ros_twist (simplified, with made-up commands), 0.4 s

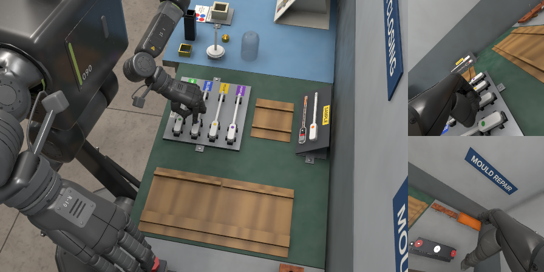R 311 -383 494, 0 0 -100, 100 0 0, 96, tips 15 -12 123, 21 106 124, 4 106 125, -13 107 122, -28 104 102. L 200 196 47, 24 4 -97, -96 -16 -24, 0, tips 21 -44 80, 18 -48 125, 6 -44 74, -10 -40 66, -22 -39 60. Base. Camera 532 -590 1102, -22 56 -80, 93 36 0

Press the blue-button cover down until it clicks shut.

right_twist: {linear: {x: -0.002, y: 0.000, z: 0.001}, angular: {x: 0.00, y: 0.00, z: 0.00}}
right_gripper: {position: 0.096}
right_thumb: {thumb_x: 0.000, thumb_y: 0.000, thumb_z: 0.000}
right_index: {index_x: 0.000, index_y: 0.000, index_z: 0.000}
right_middle: {middle_x: 0.000, middle_y: 0.000, middle_z: 0.000}
right_ring: {ring_x: 0.000, ring_y: 0.000, ring_z: 0.000}
right_little: {little_x: 0.000, little_y: 0.000, little_z: 0.000}
left_twist: {linear: {x: 0.004, y: 0.001, z: -0.037}, angular: {x: 0.00, y: 0.00, z: 0.00}}
left_gripper: {position: 0.000}
left_thumb: {thumb_x: 0.000, thumb_y: 0.000, thumb_z: 0.000}
left_index: {index_x: 0.000, index_y: 0.000, index_z: 0.000}
left_middle: {middle_x: 0.000, middle_y: 0.000, middle_z: 0.000}
left_ring: {ring_x: 0.000, ring_y: 0.000, ring_z: 0.000}
left_little: {little_x: 0.000, little_y: 0.000, little_z: 0.000}
cmd_vel: {linear: {x: 0.000, y: 0.000}, angular: {z: 0.000}}
